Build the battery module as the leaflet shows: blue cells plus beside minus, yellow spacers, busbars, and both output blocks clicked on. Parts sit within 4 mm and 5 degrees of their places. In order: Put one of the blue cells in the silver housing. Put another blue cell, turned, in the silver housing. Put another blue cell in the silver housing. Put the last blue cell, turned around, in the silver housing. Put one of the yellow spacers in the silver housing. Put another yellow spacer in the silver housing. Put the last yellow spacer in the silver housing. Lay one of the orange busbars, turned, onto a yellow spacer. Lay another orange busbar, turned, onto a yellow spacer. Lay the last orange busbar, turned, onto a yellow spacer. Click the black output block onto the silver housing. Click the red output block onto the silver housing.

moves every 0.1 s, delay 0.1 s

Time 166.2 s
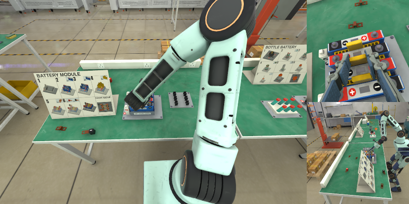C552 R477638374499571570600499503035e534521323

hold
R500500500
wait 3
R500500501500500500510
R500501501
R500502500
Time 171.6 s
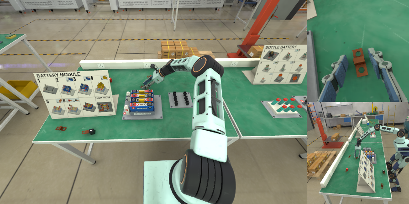C552 R478665426430571508511500599048e548570348

hold
hold
hold
hold
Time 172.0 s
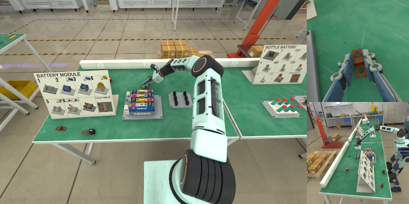C552 R478665426430571508511500599023e548570348

hold
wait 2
R500496500
R500490499500501500500
R501481496500504500500
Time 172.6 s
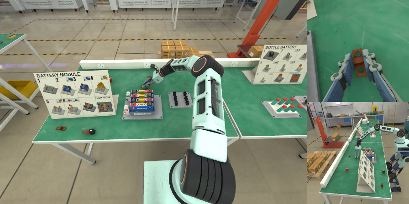C552 R478664426430571508511500599023e549568347

R503475492500509500500
R504472486500514500500
R505471481500519501500
R506472477499522501500
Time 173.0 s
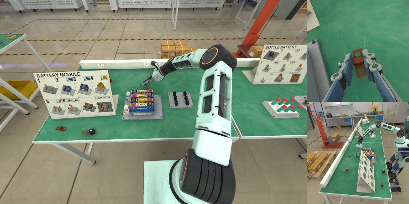C552 R479653421433571520528499596023e555550339

R507473474499524500500
R507474473499525500500
R507474473499525500500
R507474473499525500500
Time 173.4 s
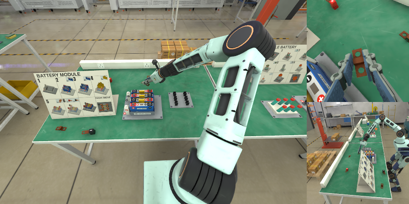C552 R482641410445571544562500579023e560532325

R507474474500525500500
R507474474500526500500
R507474473500526501500
R506474473500526500500
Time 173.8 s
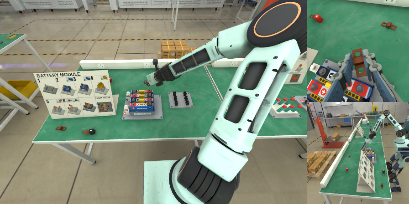C552 R486630399465571561587500549023e558519312

R506474474500525500500
R505479477500523500500
R504487480499520500500
R502500486499515500500
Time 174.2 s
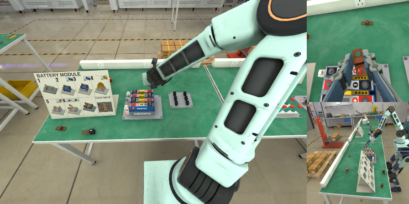C552 R489621389487571569598500519023e547509302

R501512491500510500500
R500521497
R499524500
R499519500
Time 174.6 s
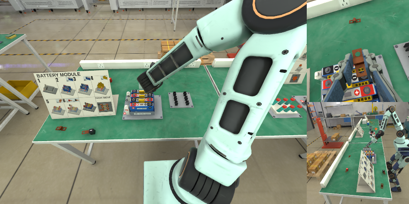C552 R490624384499571570600499503023e543510306

R499512500
hold
R500501500500501500500
hold
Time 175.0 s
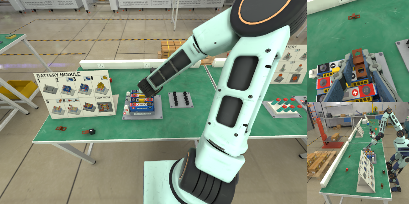C552 R489630384498571570600500503023e544514312

hold
R500502500
R500505500
R499508499
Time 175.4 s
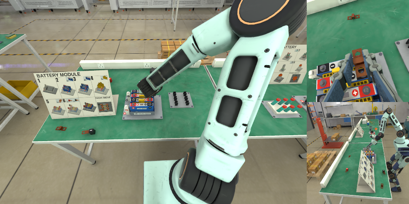C552 R489631384499571570600500502023e544515314

R499509499
R500509499
R500509499500501501500
R500508500
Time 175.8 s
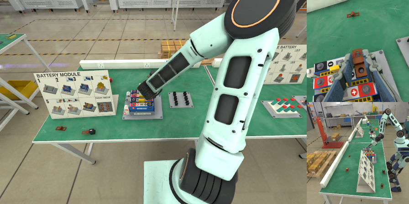C552 R489635384499571570600500502023e544518317

R500508500500500500500
R500506500
R500503500
R500502500
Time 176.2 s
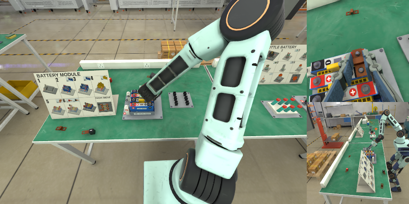C552 R489637384499571570600500502023e544520320

hold
hold
R500500500
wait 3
R500501500500500500510
R500501500500500500508
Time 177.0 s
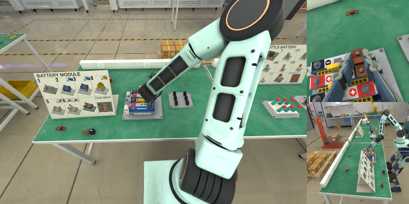C552 R489637384499571570600500502023e544520320

R500502500
hold
hold
R500498500
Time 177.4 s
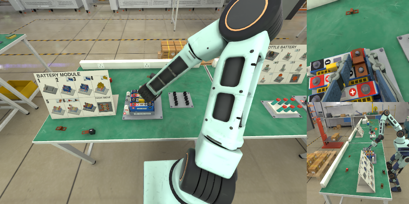C552 R489638384499571570600500502031e544521320

R500497500
R500495500
R500492500
R500487500
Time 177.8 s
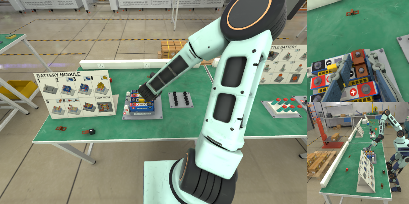C552 R489636384499571570600500502031e544519318

R500483500
R500482500
R500484500
R500489500
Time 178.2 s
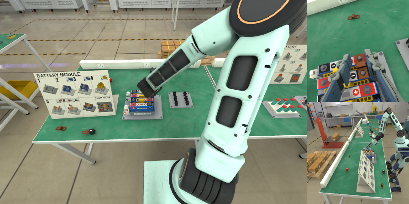C552 R489629384499571570600500502031e543514312

R500494500
R500497500
hold
hold
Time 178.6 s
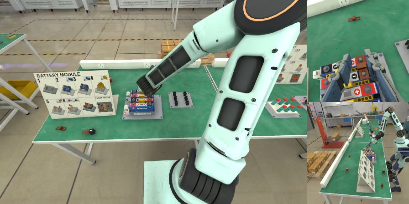C552 R489627384499571570600500502031e542511308

hold
B507498500
B521494500
B535490501
B543489501
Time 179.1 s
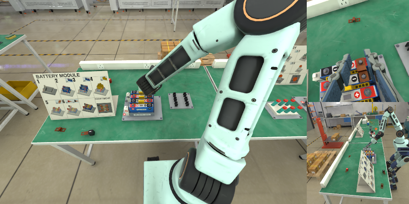C551 R489626384499571571600500502031e543511311

B542489501
B533491501
B517495500
hold
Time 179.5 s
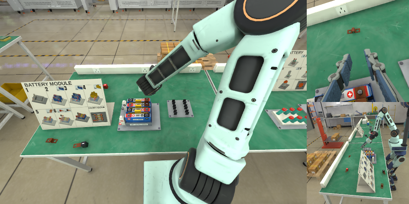C552 R489627384499571570600500502031e542511308

hold
hold
hold
hold
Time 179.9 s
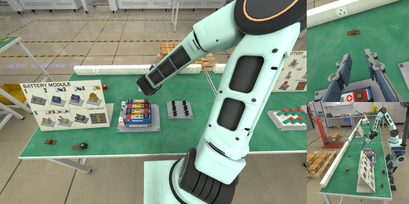C552 R489627384499571570600500502031e542511308

R500502504500497500517
R499504510500493500500
R499508519500487500500
R498511526500481500500
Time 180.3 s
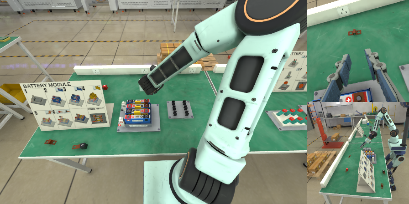C552 R489628387494571570600500509045e546514310

R499514532500477500500
R499516536500473500500
R498516538500472500500
R498516538500471500500
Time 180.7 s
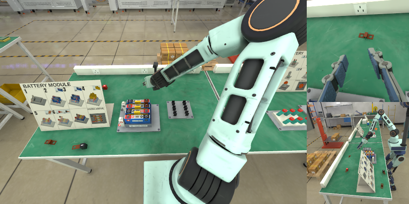C552 R488634401470572563590500544048e557523318

R498517537501471500500
R498516537501472501500
R498516538500472501500
R498516537500472500500
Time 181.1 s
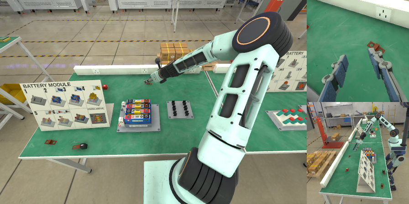C552 R487641417445571545564500577048e559537330

R498517535501473500500
R498517533501475500500
R498516528501480500500
R498516523501484500500
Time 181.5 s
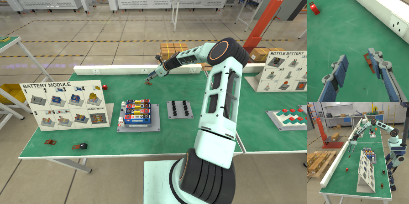C552 R486649432432571520528500596048e552561344

R500513515501489500500
R500510508501495500500
R500505504501498500500
hold
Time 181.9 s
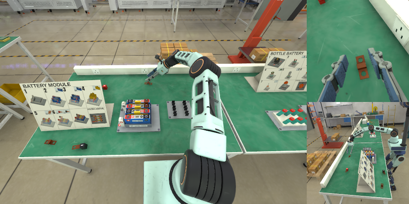C552 R486654437430571510514500599048e546574349

hold
R500499500500501500500
hold
hold
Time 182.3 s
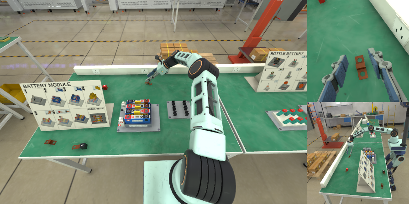C552 R486654437430571510514500599048e546573349

R500503500
R500506500
R500511500
R500515500
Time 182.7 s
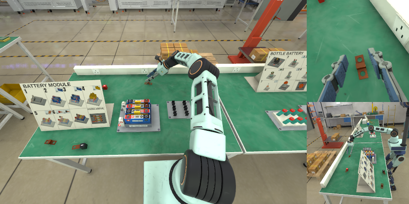C552 R486656437430571510515500599048e546575349

R500517499
R500518498
R500514499500501500500
R500509499
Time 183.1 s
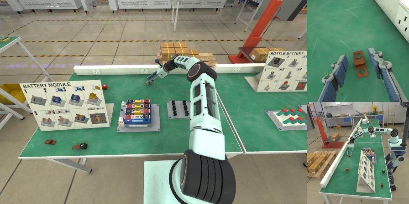C552 R486664437430571510515500599048e546579350

hold
R500501500
hold
R500500500500500500465
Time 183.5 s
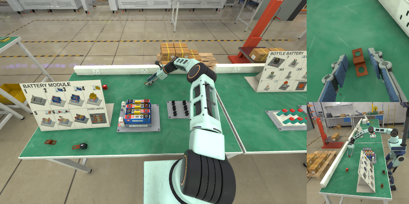C552 R486665437430571511516500599048e546579350

hold
R500500500
hold
hold
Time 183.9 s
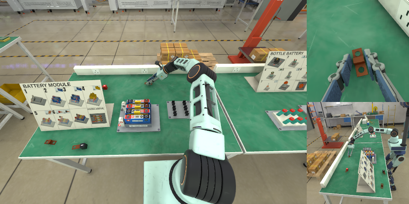C552 R486665437430571511516500599024e546580350

hold
hold
hold
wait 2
R500496500
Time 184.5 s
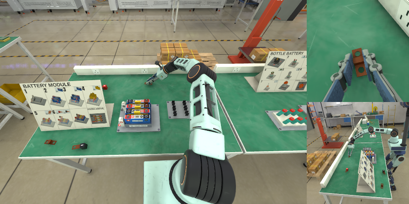C552 R486665437430571511516500599023e546580350

R499490498
R498482493500503500500
R496478487500507500500e519461489
R493476478500511500500
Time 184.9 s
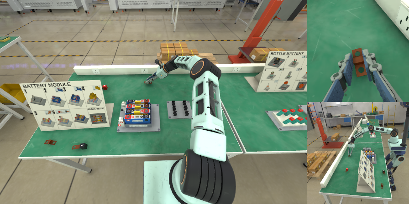C552 R485659434431571515521500598023e550569347

R490477470500514500500
R488479463499516500500
R488483460499517501500
R487484459499518501500
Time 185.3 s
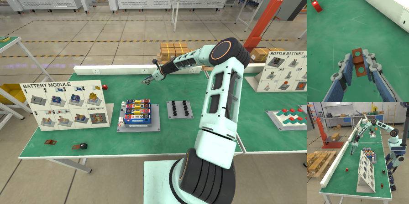C552 R480649419436570532544500590023e558546336

R487483459499518500500
R487483459499518500500
R487483459499518500500
R487483460500518500500
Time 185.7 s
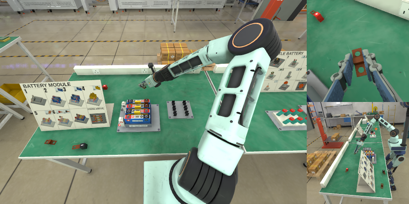C552 R474641401448571548568500574023e561533326

R487483460500518500500
R487483460500518501500e483477487
R486483461499518501500e474475487
R485482461499518500500
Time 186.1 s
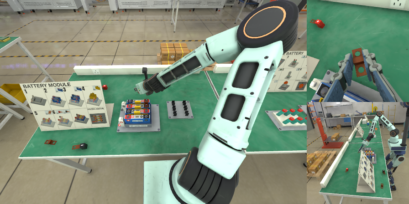C552 R469634384463570560585501552023e555524320

R486482460500518500500
R486482460500519500500
R486482460500519500500
R485483460500518500500
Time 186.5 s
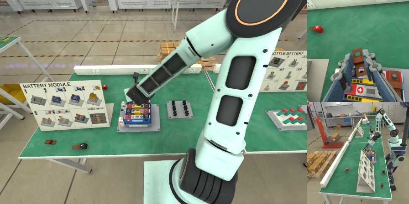C552 R464626366481570568596500527023e538514313

R486486462499517500500
R488494469499515500500
R489503476499512501500e471507510
R492513485500507501500e477513518
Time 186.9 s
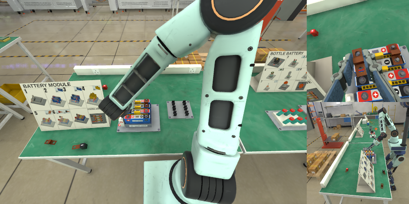C552 R460623354496571571600500506023e527511310

R496518493500503500500
R498517497
R499512499
hold
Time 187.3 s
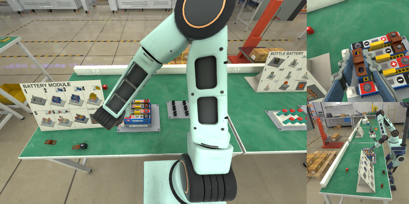C552 R459630351499571571600500502023e518518318

hold
R500500500
hold
hold
R500502501500501500500
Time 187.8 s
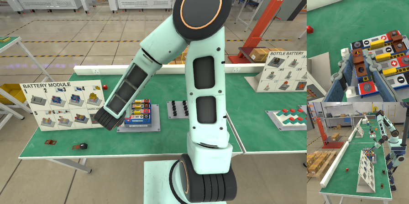C552 R459631351499571571600500502023e518518318

R501504502
R501507502
R501508502
R500509502
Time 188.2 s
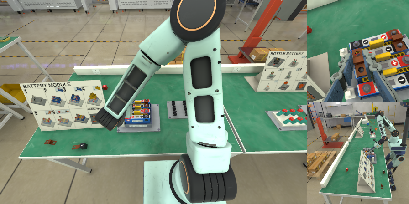C552 R459633351499571571600500501023e517519320

R500509500
R500508499
R500507500
R500505500
